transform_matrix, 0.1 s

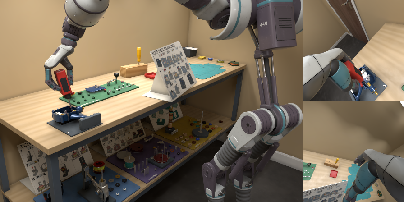R 597 68 567, 0 0 -100, 100 0 0, 119, tips 21 -14 152, 30 130 154, 6 130 155. L 297 809 186, -3 -22 -97, 16 -96 22, 36, tips 21 -29 153, 29 -85 154, 6 -86 154. Base. Camera -923 989 584, 83 -42 -37, -44 -90 3
right matrix: 0.002 1.000 0.002 0.597 1.000 -0.002 0.000 0.068 0.000 0.002 -1.000 0.567; gripper: 0.119; thumb: 0.021 -0.014 0.152; index: 0.030 0.130 0.154; middle: 0.006 0.130 0.155
left matrix: 0.986 0.162 -0.031 0.297 0.151 -0.963 -0.224 0.809 -0.066 0.216 -0.974 0.186; gripper: 0.036; thumb: 0.021 -0.029 0.153; index: 0.029 -0.085 0.154; middle: 0.006 -0.086 0.154
base: 0.000 0.000 0.000

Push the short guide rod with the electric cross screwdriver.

left matrix: 0.987 0.159 -0.017 0.293 0.153 -0.969 -0.192 0.808 -0.047 0.187 -0.981 0.194; gripper: 0.021; thumb: 0.023 -0.062 0.143; index: 0.029 -0.062 0.147; middle: 0.006 -0.072 0.149
